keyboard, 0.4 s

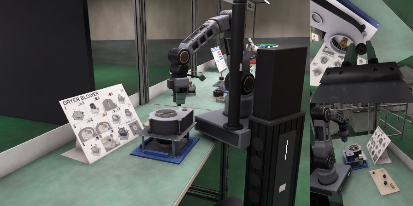R 95 300 1131, 0 100 0, 27 0 -96, 27. Base. Camera 550, -1 26 96, 100 3 0

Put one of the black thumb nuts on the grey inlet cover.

> d1 f23 s4 q2 x27
